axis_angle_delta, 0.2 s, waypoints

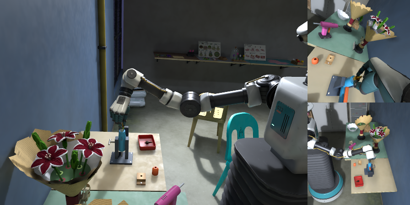R 628 -295 196, 0 0 -100, 40 92 0, 4, tips 15 34 124, 15 62 125, 6 44 71, -10 40 63, -21 39 57. Base. Camera 602 582 697, -12 -91 -39, -99 10 7

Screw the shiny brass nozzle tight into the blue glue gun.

position: 0.0 0.0 0.0; rotation: -0.03 -0.01 -1.00 15.7; gripper: 0.0; thumb: 0.2 1.5 -0.5; index: 0.3 -1.6 -0.6; middle: 0.0 0.0 -0.2; ring: 0.0 0.0 -0.2; little: 0.1 0.1 -0.3
base: 0.0 0.0 0.0
